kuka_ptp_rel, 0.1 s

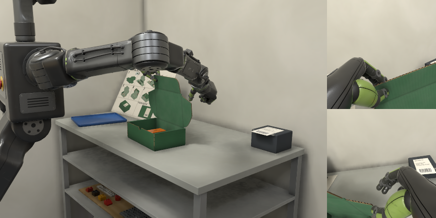R joints 110 56 -123 93 123 -17 38, 595 -193 213, 8 76 -64, 99 -11 -1, 33, tips 15 23 125, 23 71 126, 6 71 126, -10 41 66, -22 39 60. L joints 65 40 -57 115 28 -62 74, 574 71 263, 45 -43 -79, -87 -1 -49, 0, tips 17 -40 124, 26 -53 126, 6 -51 125, -10 -40 61, -20 -39 55. Torso joints 432. Base. Camera -220 -1234 442, 53 83 -20, 84 -54 0

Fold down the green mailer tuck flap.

R: PTP_REL {A1 -0.08, A2 -0.06, A3 0.06, A4 -0.10, A5 0.05, A6 -0.03, A7 -0.05}
R: GRIP(32.5)
L: PTP_REL {A1 -3.16, A2 0.50, A3 0.11, A4 1.90, A5 -6.69, A6 1.78, A7 1.64}
L: GRIP(0.6)
